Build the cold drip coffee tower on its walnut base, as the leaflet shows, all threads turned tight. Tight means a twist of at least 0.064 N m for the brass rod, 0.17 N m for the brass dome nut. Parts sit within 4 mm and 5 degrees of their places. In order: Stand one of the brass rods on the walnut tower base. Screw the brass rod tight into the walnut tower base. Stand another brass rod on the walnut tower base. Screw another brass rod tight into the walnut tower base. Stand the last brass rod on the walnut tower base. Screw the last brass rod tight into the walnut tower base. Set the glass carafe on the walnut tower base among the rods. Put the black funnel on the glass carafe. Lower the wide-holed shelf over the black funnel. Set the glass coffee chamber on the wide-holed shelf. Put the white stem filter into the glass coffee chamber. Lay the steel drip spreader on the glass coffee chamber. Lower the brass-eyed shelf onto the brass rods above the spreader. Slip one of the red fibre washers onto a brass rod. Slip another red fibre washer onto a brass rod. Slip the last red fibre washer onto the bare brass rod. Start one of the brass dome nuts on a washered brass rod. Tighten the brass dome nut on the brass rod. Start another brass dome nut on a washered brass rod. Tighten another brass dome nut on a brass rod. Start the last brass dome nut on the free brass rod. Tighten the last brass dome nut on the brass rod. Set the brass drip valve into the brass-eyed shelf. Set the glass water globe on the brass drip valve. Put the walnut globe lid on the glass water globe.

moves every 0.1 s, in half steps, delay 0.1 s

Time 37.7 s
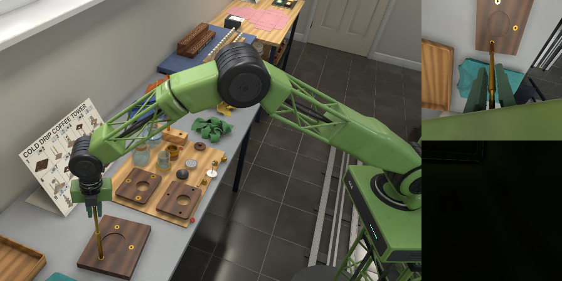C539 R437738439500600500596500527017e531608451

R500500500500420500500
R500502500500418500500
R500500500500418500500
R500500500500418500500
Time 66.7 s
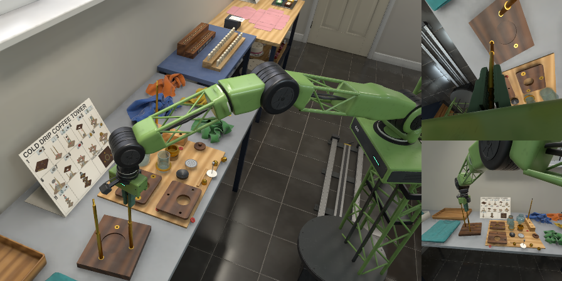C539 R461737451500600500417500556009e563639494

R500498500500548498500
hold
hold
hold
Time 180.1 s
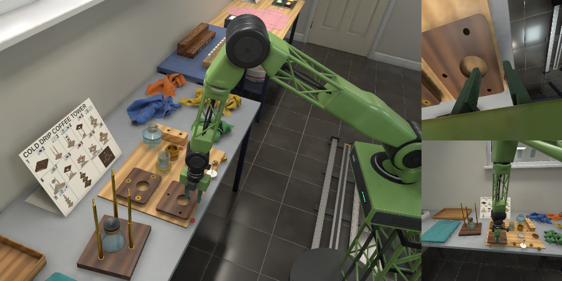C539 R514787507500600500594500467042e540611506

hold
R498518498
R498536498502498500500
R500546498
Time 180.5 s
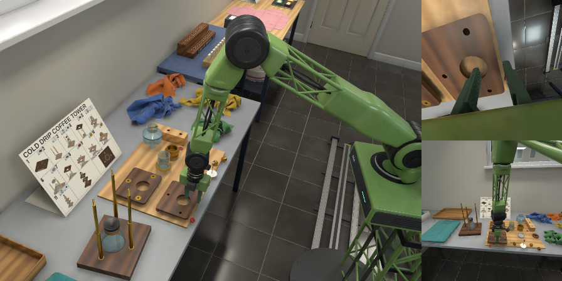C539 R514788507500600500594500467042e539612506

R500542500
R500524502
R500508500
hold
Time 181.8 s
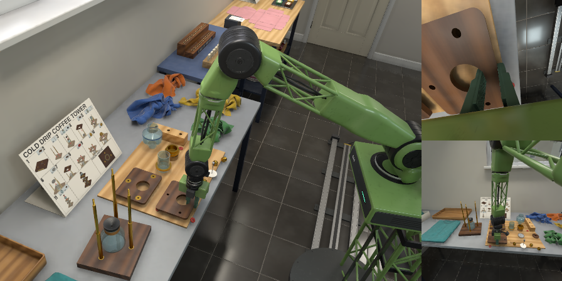C539 R513796506500600501595500467023e535619505

R498462500500502500500
R490434493500512502500
R479416486500524502500
R464410477500540500500
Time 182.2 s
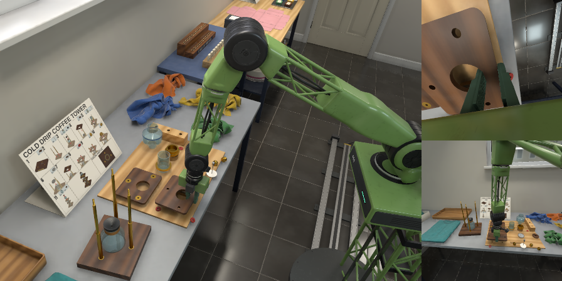C539 R513789506500600501593500464023e539612505

R448414468500554500500
R441422461500564500500
R437424459500568500500
R435424459500570500500
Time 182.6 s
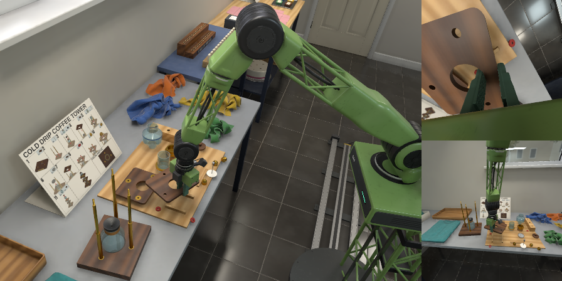C539 R503770499500600501573500431023e546599500

R433424459500572502500
R433424457500572502500
R435426459500572502500
R435426459500572500500
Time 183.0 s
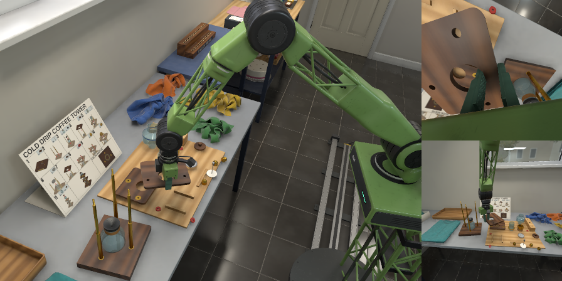C539 R487751489500600500520500402023e550592493

R435426459500572500500
R433426459500570500500
R433426459500570502500
R435426457500572502500
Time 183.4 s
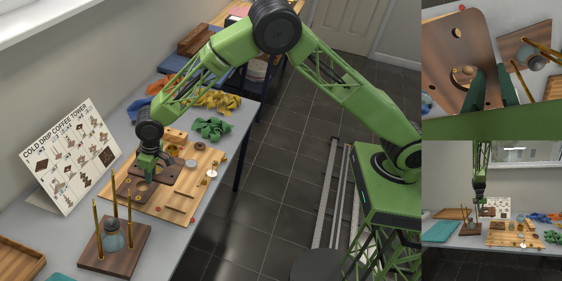C539 R474737481501600500473500404023e553589488

R435426459500572500500
R435426459500572500500
R435426459500572500500
R435426457500572502500
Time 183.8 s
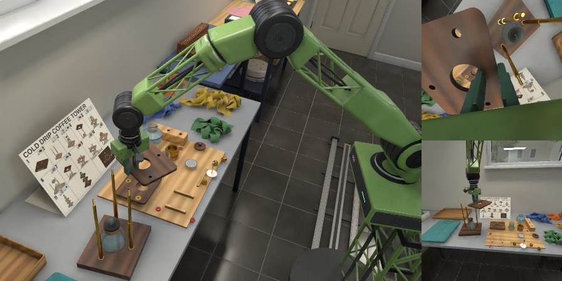C539 R458719471501600500422500437023e553590484

R433428459500572502500
R435430459500572500500
R437440461500570500500
R443474464500562500500
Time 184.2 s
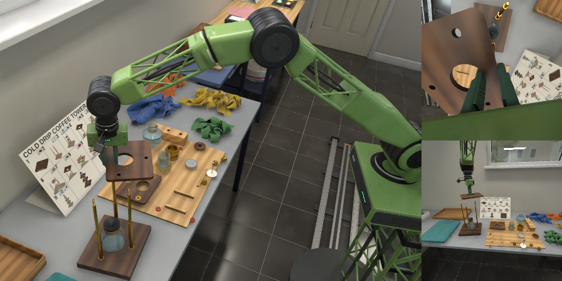C539 R445705463500600500402500480023e550595479

R452510470500552500500
R469554482500534500500
R484580493500516502500
R494574498
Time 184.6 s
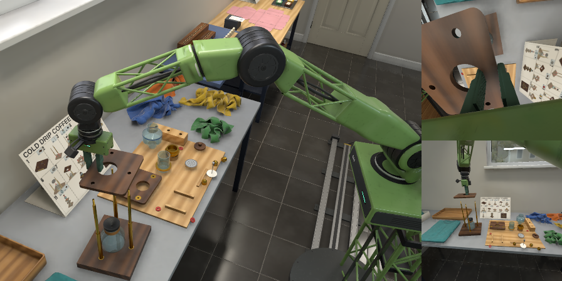C539 R435708456500600500402500520023e544607475

R500550500
R502522500
hold
R500498500
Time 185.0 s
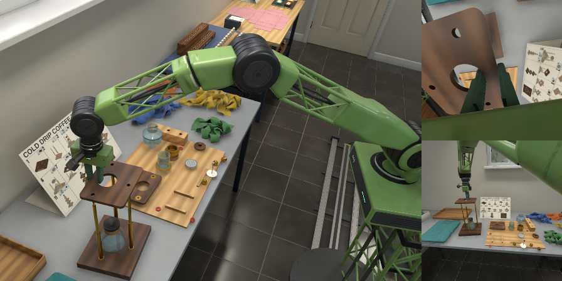C539 R435718456499600500402499521023e541612475

hold
R500502500
R500510500498500498500
R498522500
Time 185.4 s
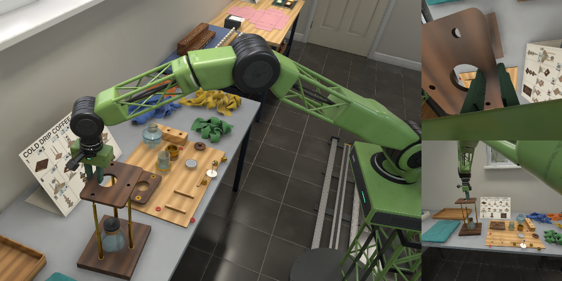C539 R435718456499600500402499520023e541612475

R498532502
R500532500
R500528500
R500524500
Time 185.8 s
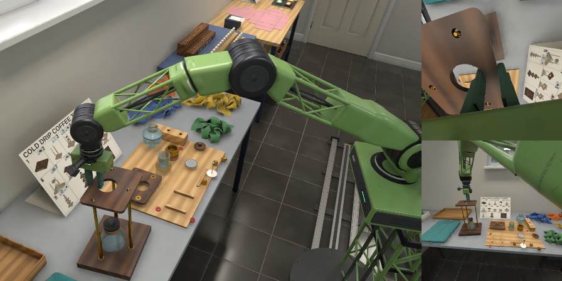C539 R434724456500600499402500521023e539615475

R502518500
R502510500
hold
R498506500
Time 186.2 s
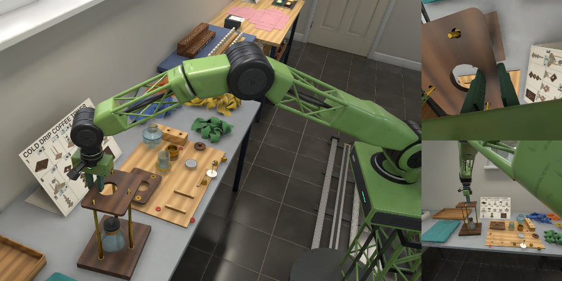C539 R434727456501600499402501521023e538617475

hold
hold
R500520500
R500540500
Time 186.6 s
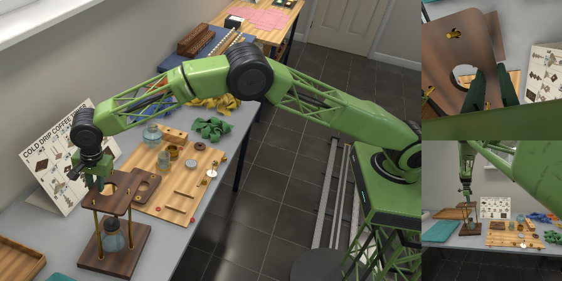C539 R434728456501600499402502521023e538618475

R498560500
R500564500
R500566500
R500570500
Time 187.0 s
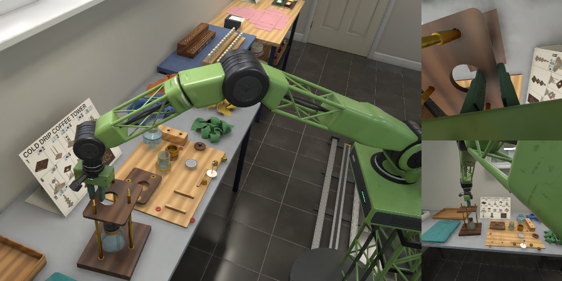C539 R434741456500600499402500520023e536623474

R500568500
R500566500
R500556500
R500542500
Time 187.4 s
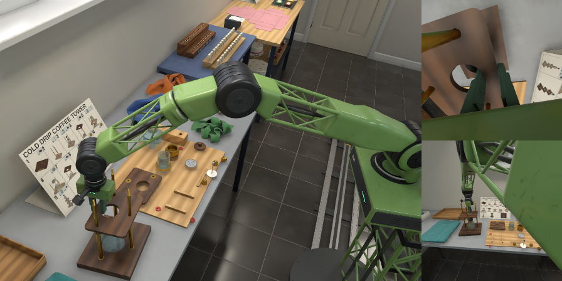C539 R434756456500600499402500520023e533632474

R502526500
R500514500
hold
hold
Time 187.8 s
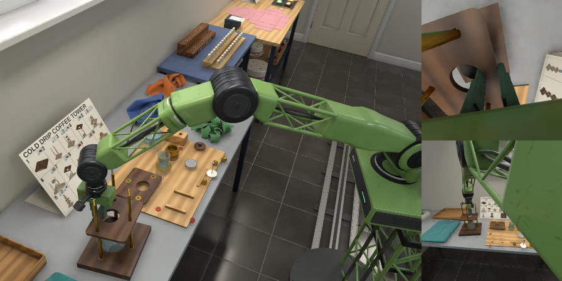C539 R434761456500600499402500520023e531636474

R500500500500500500512
hold
hold
hold
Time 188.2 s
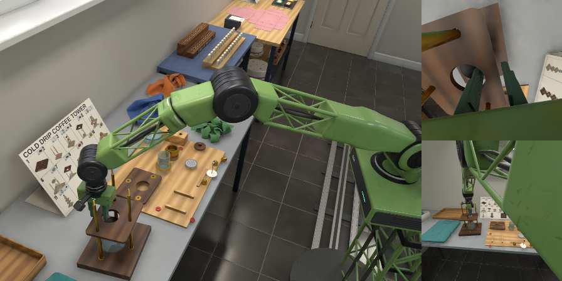C539 R434761456500600499402500520035e531636474

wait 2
R500484500
R500464500
R500434500
R500414500
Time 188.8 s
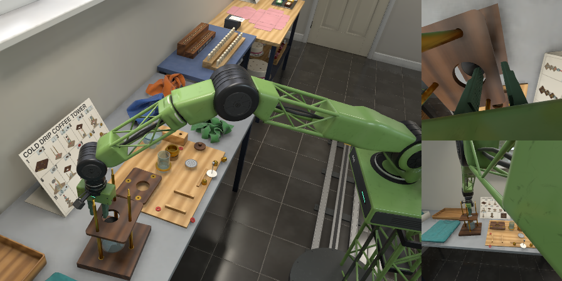C539 R434757456500600499402500520035e532634474

R500400500
R500396500
R500398500
R502400502
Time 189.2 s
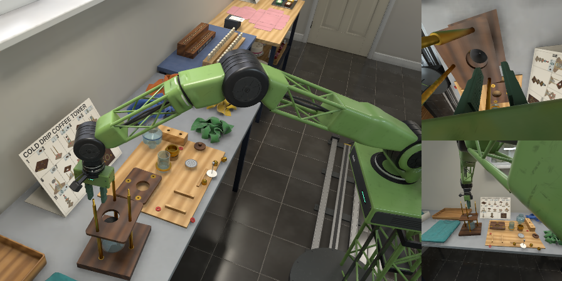C539 R434736456500600499402500520035e537621475

R505402510500498498500
R510412523500496498500
R518446548500494500500
R529486568502494500537
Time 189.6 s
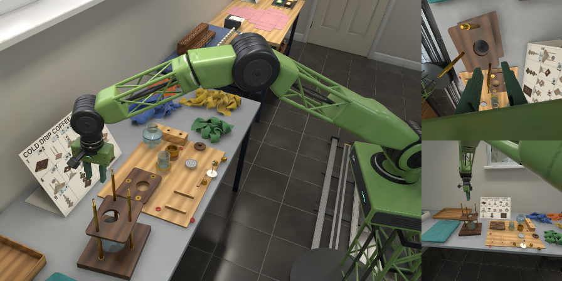C539 R435715459500600499402501519035e542610477

R538524585500492500500
R541548593500490500500
R545560602500490500500
R545562602500490498500
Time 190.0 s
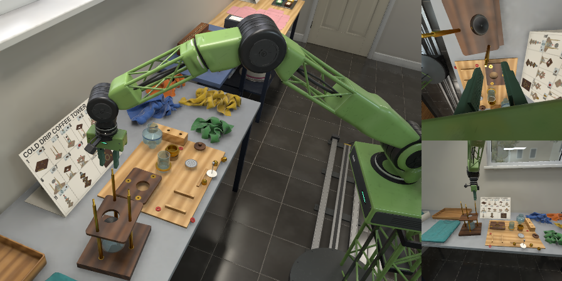C539 R443718476500600499401500513035e545601487

R547562602500488500500
R547562602502488500500
R546562604502490500500
R544564604500490500500
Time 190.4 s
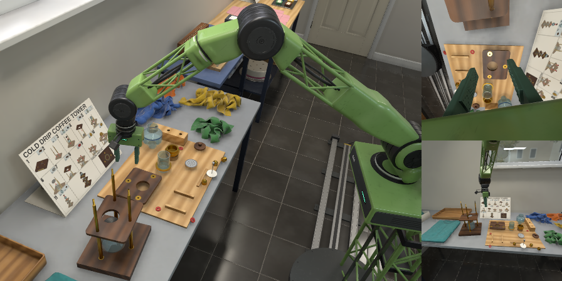C539 R452730496500600499400500505056e546599500

R545564602500490500500
R545562602500490498500
R545562602502488500500
R544562604502488500500
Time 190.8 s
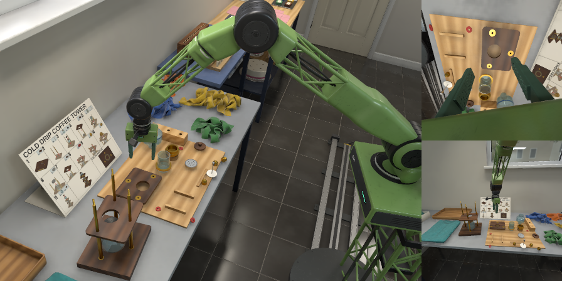C539 R462744518500600499400500498072e545601514

R547562602500490500500
R545562602500490500500
R543560597500490500500
R540552585500492500500
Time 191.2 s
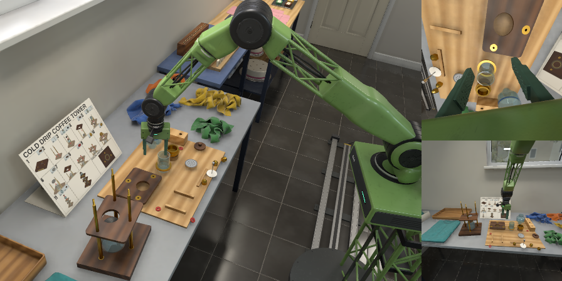C539 R473760543500600500401500488072e544606530

R527540562502494500500
R517524539502496500500
R509510519
hold
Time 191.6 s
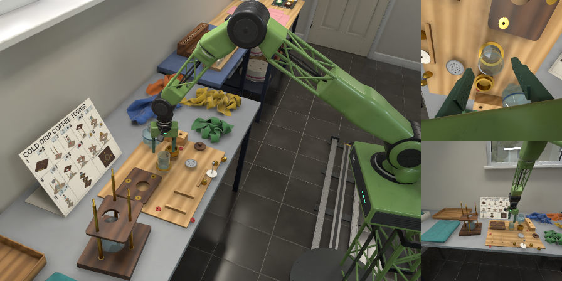C539 R479769558500600500401500483072e544611541

hold
hold
R500510500500498500500
R500524500
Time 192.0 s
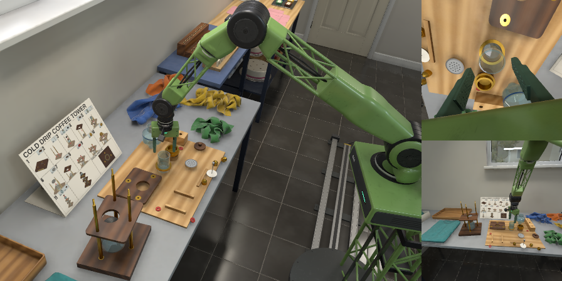C539 R479769558500600500401500483072e544611541

R500542500
R500550500
R500544500
R500530500
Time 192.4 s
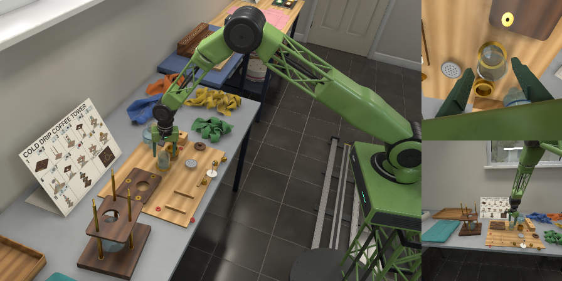C539 R479777558500600500402500482072e542617542

R500516500
hold
hold
R500498500500500500460
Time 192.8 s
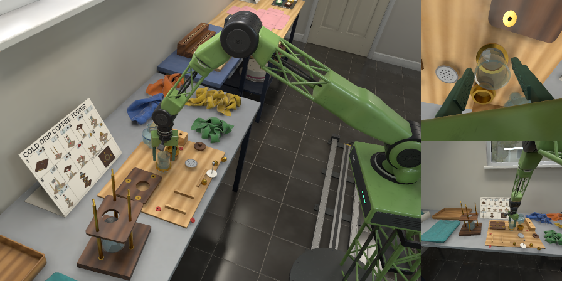C539 R479781558500600500402500482072e540620542

R500500500500500498460
R500500500500500500460
hold
hold
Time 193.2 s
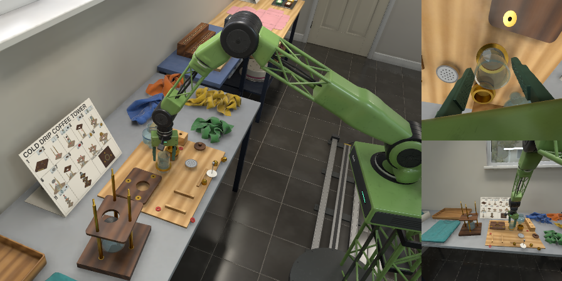C539 R479781558501600500402501482072e540621542

hold
R500500500500500500460
R500500500500500500460
R500500500500500500490
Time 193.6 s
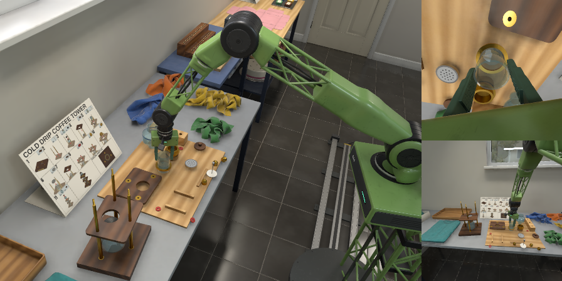C539 R479781558500600500402500482056e540620542

R500500500500500500490
R500500500500500500490
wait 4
R500484500
R498464498
R498434494500498500500
